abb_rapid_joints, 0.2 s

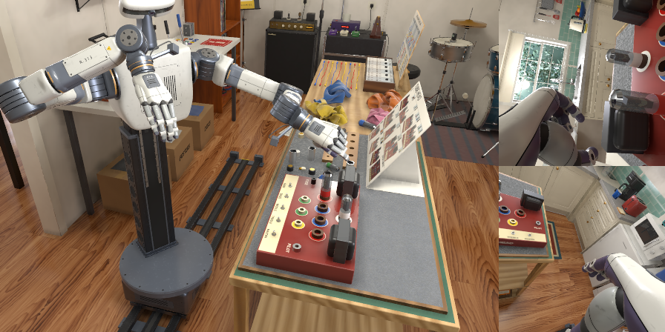R joints 107 45 -72 110 78 -98 62, 524 -166 337, 0 0 -100, 100 0 0, 96, tips 15 -12 123, 21 106 124, 4 106 125, -13 107 122, -28 104 102. L joints 68 39 -59 92 11 -83 24, 711 317 186, 28 63 -72, -96 12 -26, 25, tips 15 -19 124, 15 -75 125, 6 -44 74, -10 -40 66, -22 -39 60. Torso joints 701. Base. Camera 1423 -538 788, -70 50 -51, 58 82 2
T_ROB_R: MoveAbsJ [106.8,45.2,-72.2,110.4,77.9,-97.8,62.1], vmax, fine, tool0;
T_ROB_R: g_MoveTo 96.0;
T_ROB_R: Set_thumb [14.9,-12.0,123.1];
T_ROB_R: Set_index [21.1,105.6,124.2];
T_ROB_R: Set_middle [3.9,106.3,125.3];
T_ROB_R: Set_ring [-12.5,106.7,121.6];
T_ROB_R: Set_little [-28.1,104.4,102.2];
T_ROB_L: MoveAbsJ [67.6,39.3,-59.4,92.5,11.0,-83.4,24.4], vmax, fine, tool0;
T_ROB_L: g_MoveTo 25.2;
T_ROB_L: Set_thumb [15.2,-18.9,124.1];
T_ROB_L: Set_index [15.1,-74.7,125.2];
T_ROB_L: Set_middle [6.0,-43.5,73.9];
T_ROB_L: Set_ring [-10.0,-39.7,65.7];
T_ROB_L: Set_little [-21.5,-39.1,59.8];
Set_torso [701.5];
Set_base [0.0,0.0,0.0];

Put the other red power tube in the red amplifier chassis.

T_ROB_R: MoveAbsJ [106.8,45.2,-72.2,110.4,77.8,-97.7,62.1], vmax, fine, tool0;
T_ROB_L: MoveAbsJ [66.2,41.2,-55.9,92.0,14.3,-83.1,30.2], vmax, fine, tool0;
T_ROB_L: Set_thumb [15.0,-18.2,124.1];
T_ROB_L: Set_index [14.9,-75.2,125.2];
T_ROB_L: Set_middle [5.9,-43.7,73.3];
T_ROB_L: Set_ring [-10.1,-39.7,65.7];
T_ROB_L: Set_little [-21.6,-39.6,59.0];
Set_base [-0.1,0.0,0.0];
